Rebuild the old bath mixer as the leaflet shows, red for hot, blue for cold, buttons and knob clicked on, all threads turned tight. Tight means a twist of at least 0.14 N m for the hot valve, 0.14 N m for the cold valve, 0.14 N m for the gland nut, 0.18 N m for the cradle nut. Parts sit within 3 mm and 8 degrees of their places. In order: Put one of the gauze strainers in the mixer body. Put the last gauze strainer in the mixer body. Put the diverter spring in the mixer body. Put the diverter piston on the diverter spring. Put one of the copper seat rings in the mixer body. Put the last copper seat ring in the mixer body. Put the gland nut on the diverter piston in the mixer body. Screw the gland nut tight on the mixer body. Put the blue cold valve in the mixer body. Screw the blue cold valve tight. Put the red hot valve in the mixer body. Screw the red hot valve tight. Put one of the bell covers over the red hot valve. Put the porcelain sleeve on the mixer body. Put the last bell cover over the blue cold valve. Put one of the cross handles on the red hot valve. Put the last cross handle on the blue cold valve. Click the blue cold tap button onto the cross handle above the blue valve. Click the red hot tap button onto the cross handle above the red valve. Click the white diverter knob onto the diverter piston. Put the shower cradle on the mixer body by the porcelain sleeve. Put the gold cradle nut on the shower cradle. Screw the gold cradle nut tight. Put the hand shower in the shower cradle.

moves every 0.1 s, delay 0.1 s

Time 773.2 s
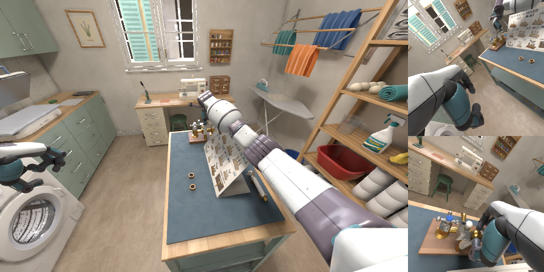C536 R506628467499600500525500597010t524535633i526579633m509553589e557588341 L376590318501600500487500401017t524468633i525415635m508446593e331545186

R500500502499461499500t501497501i500503500
R501501502500455500500
R500499502500456501500t500499500i499501502m500501503
R499500501500459501500i500498502
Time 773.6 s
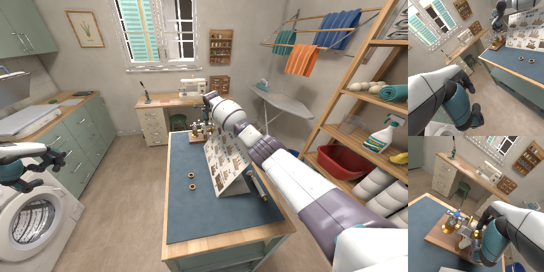C536 R505628468502600499483501598014t525533634i526581633m509553590e561588341 L376589318501600500487500401017t524468633i525415635m508446593e331545186

R498499501500463501500i500497502
R498500501500474502500i501496501
R498500500499487502500i500495500
R501500499499508501500t500503499i500498499
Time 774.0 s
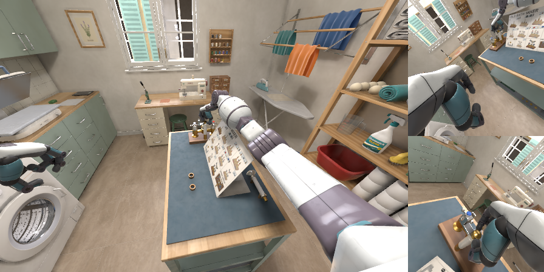C536 R505628468501600500437500578013t524533633i526579636m509554592e559582343 L376590318501600500487500401017t524468633i525415635m508446593e331545186

R502499499500527500500t501508498i501495497m500500498e509520493
R502500499500538500500t501513496i502490495m500499496
R501499499501542500500e497520493
R501499498501545499500t500503499i500496499m500500501
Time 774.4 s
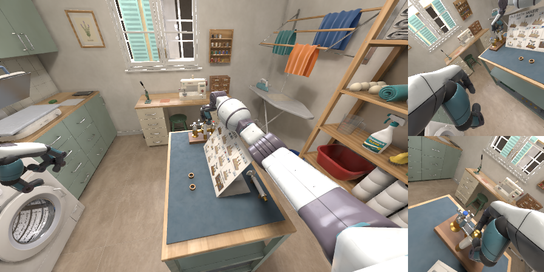C536 R505628468500600499461501592009t524536633i527577635m509554591e561588341 L376590318501600500487500401017t524468633i525415635m508446593e331545186

R500500498500547499500t500498500i500501500m500501503
R500499499500538499500t500497500i500502500
R500499499501522498500i500502500
R501500500500497498500t500498500
